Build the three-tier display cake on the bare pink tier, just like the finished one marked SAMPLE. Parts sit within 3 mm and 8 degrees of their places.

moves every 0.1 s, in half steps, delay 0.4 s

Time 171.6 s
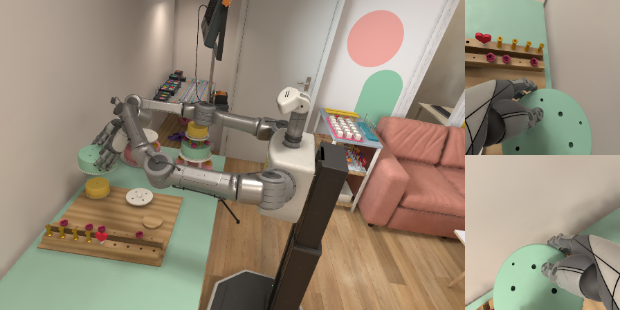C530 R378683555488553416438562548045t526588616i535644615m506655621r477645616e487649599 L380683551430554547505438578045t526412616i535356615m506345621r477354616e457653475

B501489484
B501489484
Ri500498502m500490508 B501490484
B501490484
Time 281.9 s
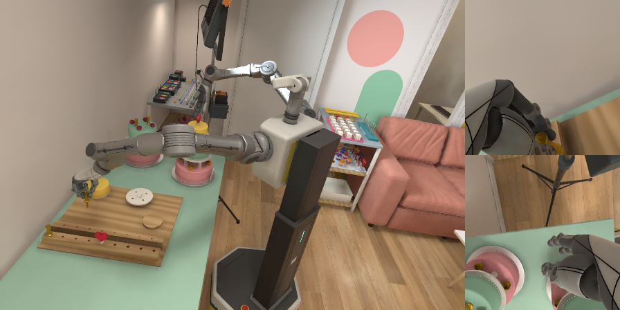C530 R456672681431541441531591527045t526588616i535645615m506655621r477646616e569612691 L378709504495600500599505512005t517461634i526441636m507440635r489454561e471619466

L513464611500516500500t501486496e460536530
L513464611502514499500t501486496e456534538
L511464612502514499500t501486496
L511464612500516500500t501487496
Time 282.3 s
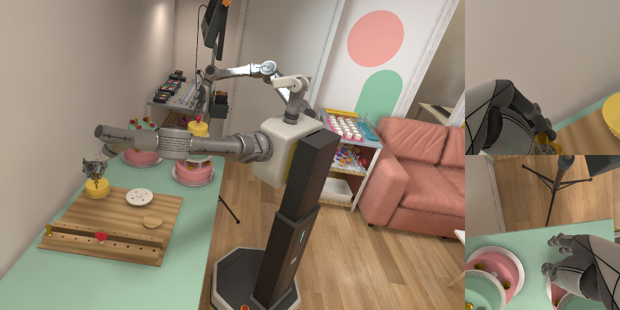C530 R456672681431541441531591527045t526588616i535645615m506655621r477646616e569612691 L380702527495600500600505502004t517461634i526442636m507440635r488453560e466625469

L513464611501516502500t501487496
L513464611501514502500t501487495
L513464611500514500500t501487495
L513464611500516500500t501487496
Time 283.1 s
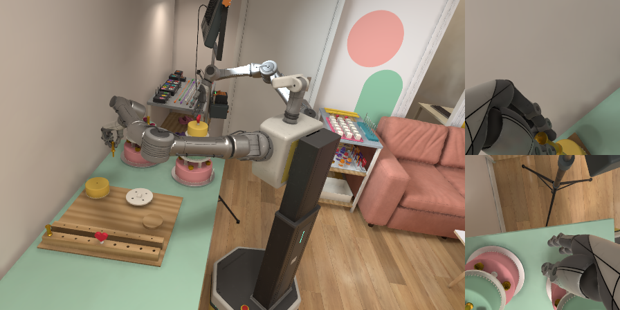C530 R456672681431541441531591527045t526588616i535645615m506655621r477646616e569611691 L383688573496600501598504481004t517461634i526442636m507440635r488453560e448637490

L513464611501516502500t501487496
L513464611501516502500t501487496
L513462611501514502500t501487496
L513462611501514502500t501487496
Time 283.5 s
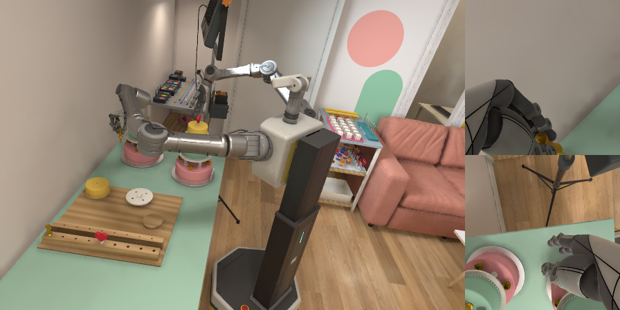C530 R456672681431541441531591527045t526588616i535645615m506655621r477646616e569611691 L385681596497600501595504470004t517461634i526442636m507440635r488453560e441640508

L513464611501514502500t501486496m500505498
L513468611501514502500t501486496
L513472611501516502500t501486495
L514484612500516503500t501487495
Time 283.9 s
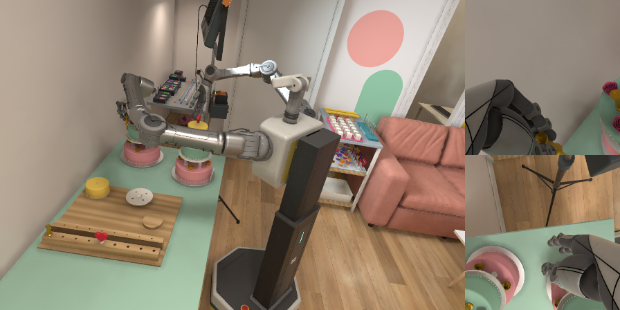C530 R456672681431541441531591527045t526588616i535645615m506655621r477646616e569611691 L387674619497600502592504461004t517461634i526442636m507440635r488453560e439640528

L513502611501514502500t501487495
L512534594503512503500t501487495
L507560569503510503500t501487495
L503568536t501487495
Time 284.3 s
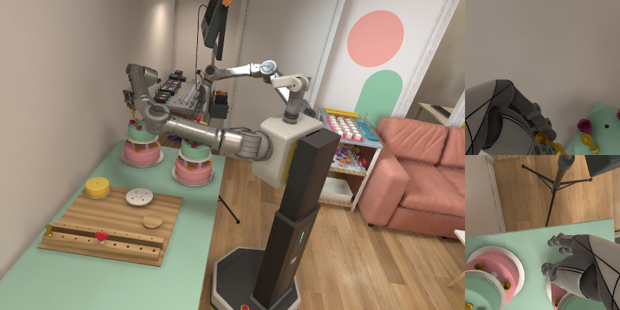C530 R456672682431541441531591527045t526588616i535645615m506655621r477646616e569611691 L388668642497600502587503451004t517461634i527442636m507440635r488453560e441637550

L503556513t501487496
L503532500t501487496
L503510497t501487496
Lt501487496
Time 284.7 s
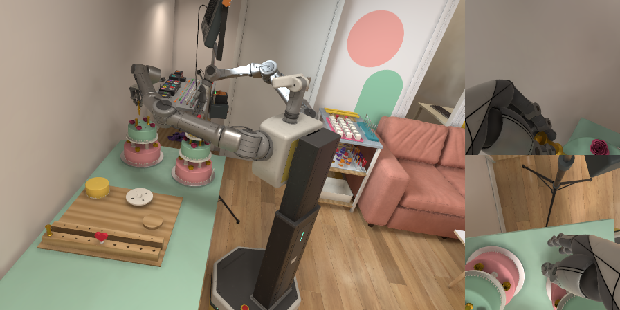C530 R456672682431541441531591527045t526588616i535645615m506655621r477646616e569611691 L390676660497600502583504444004t517461634i527442636m507440635r488453560e444642564

Lt501487496
Lt501487496
Lt501487496
L502498496t501487496
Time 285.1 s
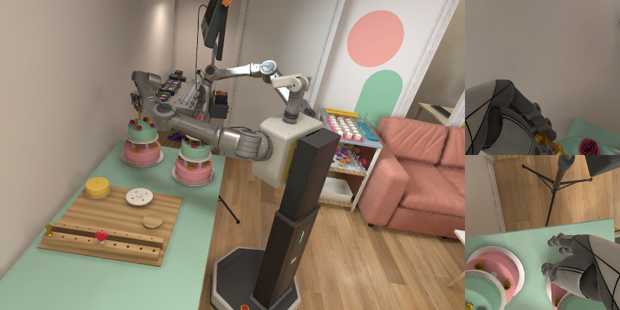C530 R456672681431541441531591527045t526588616i535645615m506655621r477646616e569611691 L390682661496600503583505444004t517461634i527442636m507440635r488453560e444644564

Lt501487496m499506497
Lt501487496
Lt501487496
Lt501487496
Lt501487496
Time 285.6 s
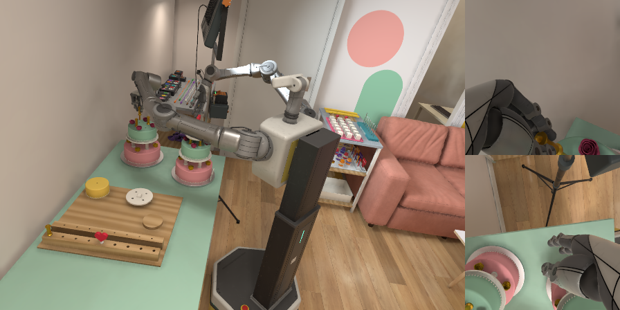C530 R456672682431541441531591527045t526588616i535645615m506655621r477646616e569611691 L390682661496600503583505444004t517461634i527442636m507440635r488453560e444644563

L503502497t501487496
L505510496t501487496
L503520495t501487496
L503528495t501487496
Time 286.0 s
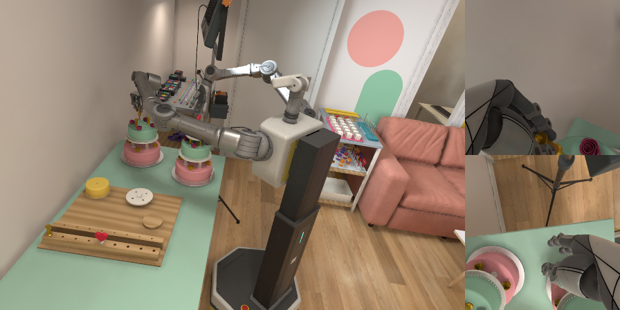C530 R456672682431541441531591527045t526588616i535645615m506655621r477646616e569611691 L390682661496600503583505444004t517461634i527442636m506440635r488453560e444644563

L503530497t501487496
L504530499t501487496
L504530499t501487496
L503530497t501487496
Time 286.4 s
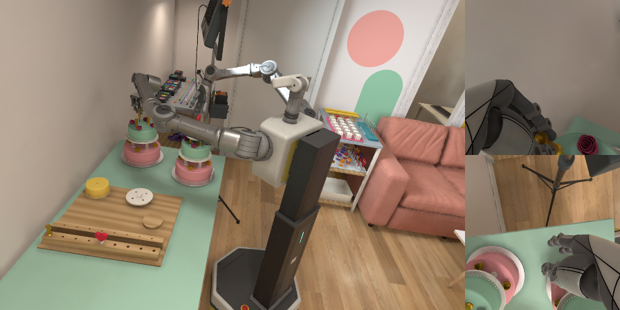C530 R456672682431541441531591527045t526588616i535645615m506655621r477646616e569611691 L390686660496600503583505444004t517461634i527442636m506440635r488453560e443646562

L502522499t500493498i499504499m500503499
Lt500500499i500501500m500501500
L504500499t500501500i500499500m500499500
hold
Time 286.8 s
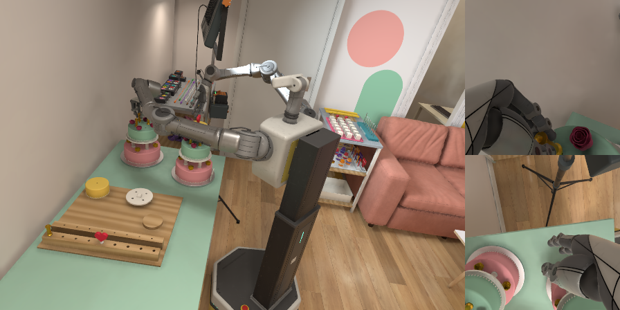C530 R456672682431541441531591527045t526588616i535645615m506655621r477646616e569611691 L390693660496600503583505444004t517461634i527442636m506440635r488453560e443650562

Lt500501500i500498500m500499500
Lm500498500
Lt499505500i500494500m500494500
Lt499507500i501486500m500490500r500502505
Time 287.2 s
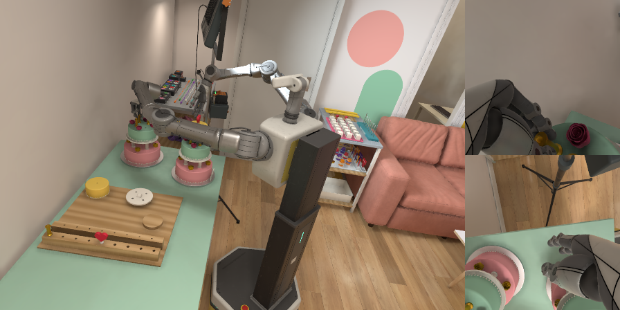C530 R456672682431541441531591527045t526588616i535645615m506655621r477646616e569611691 L390695660496600503583505444007t516463634i527441636m506439635r488453560e443650562

Lt499509500i499487499m500490500r500501505
Lt499505500i499492499r500501506
Lr501501505
Li499500500r501501505
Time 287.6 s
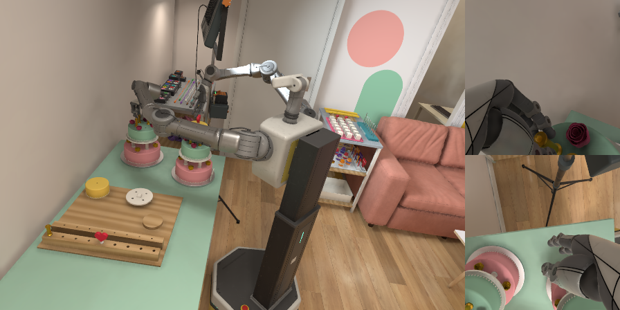C530 R456672682431541441531591527045t526588616i535645615m506655621r477646616e569611691 L390695660496600503583505444018t516467634i527434636m506433635r489454561e443650562

L503484497m501500500r500502504
L502460496
L498440476500498500500t500501500i500499500m500499500r500501501
L492434445500492500500
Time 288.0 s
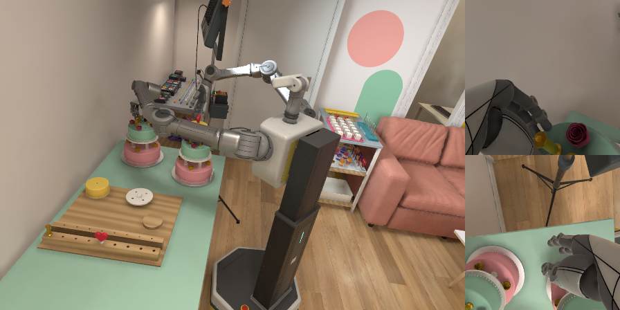C530 R456672682431541441531591527045t526588616i535645615m506655621r477646616e569611691 L390695660496600503583505444030t515472634i526426635m506427635r489455569e443650562

L485448415500488500500m500499500
L480472393500484500500
L478496384499484498500
L477508382499482498500
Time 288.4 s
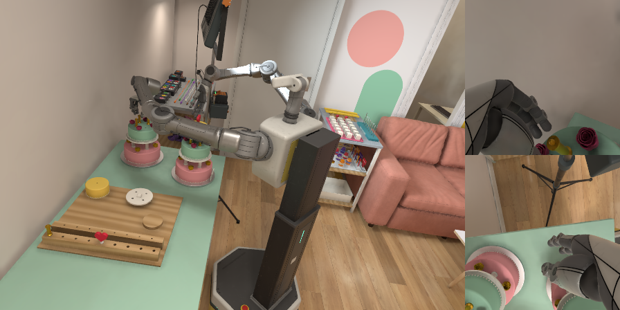C530 R456672682431541441531591527045t526588616i535645615m506655621r477646616e569611691 L389685655496600503584505446031t515473634i525426635m507426635r489457571e442645557

L476514385499482498500e495512414
L478520387499484498500
L479524385499484498500
L479524385500484500500
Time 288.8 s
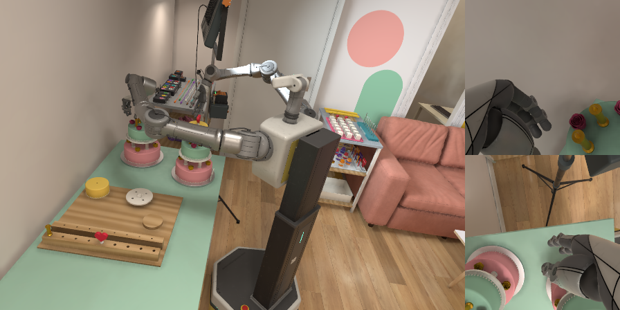C530 R456672681431541441531591527045t526588616i535645615m506655621r477646616e569611691 L384683633496600502589505456032t515473634i525425635m507426635r489457571e438643538

L479524388500484500500
L479524388499482498500
L479526388499482498500
L479524388500484500500
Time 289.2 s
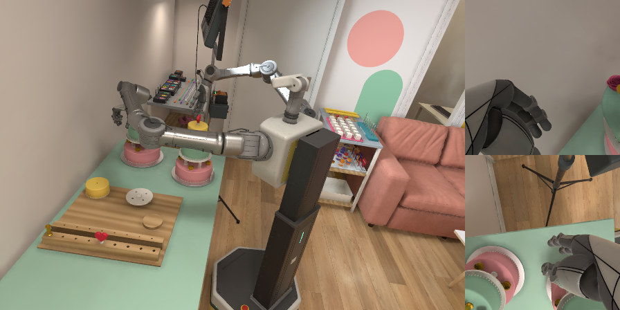C530 R456672681431541441531591527045t526588616i535645615m506655621r477646616e569611691 L379688609496600502594505467032t515473634i525425635m507426635r489457571e439645518

L479524388498484501500
L478524387497484500500
L478526387499484498500
L478524387500482500500
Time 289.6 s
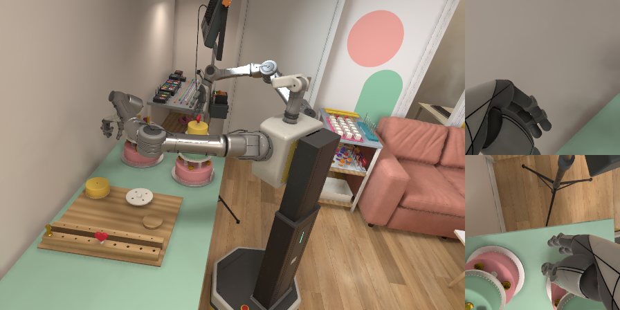C530 R456672682431541441531591527045t526588616i535645615m506655621r477646616e569611691 L374693586496600502597505478032t515473634i525425635m507426635r489457571e443643502

L479524388500482500500
L480524390500484500500
L479524388500484500500
L479524388500484500500
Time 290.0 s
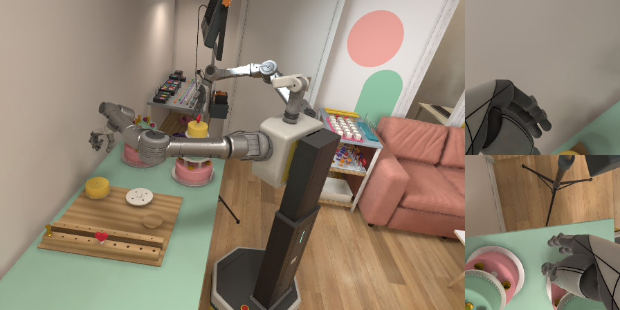C530 R456672681431541441531591527045t526588616i535645615m506655621r477646616e569611691 L369699563496600501599504490032t515473634i525425635m507426635r489457571e448641489

L479524388498484501500
L479524388498482501500
L479524388500482500500
L479524388500484500500
